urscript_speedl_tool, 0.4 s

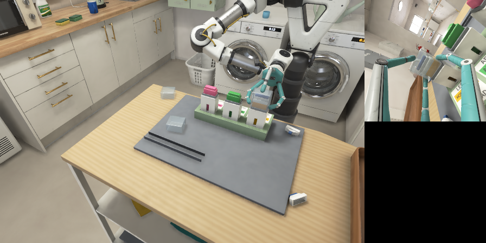R 260 438 640, -50 8 -86, 7 100 5, 65, tips 0 -37 199, 35 20 199, -34 21 199. Base. Camera 601, -2 64 77, 100 3 0

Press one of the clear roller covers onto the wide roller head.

speedl(in_tool([0.001, 0.008, -0.001, 0.11, 0.00, -0.06]), a=5)
rq_move(182)
set_thumb([0.000, 0.000, 0.000])
set_index([-0.003, 0.003, 0.000])
set_middle([0.000, 0.003, 0.000])
set_base([0.000, 0.000, 0.000])
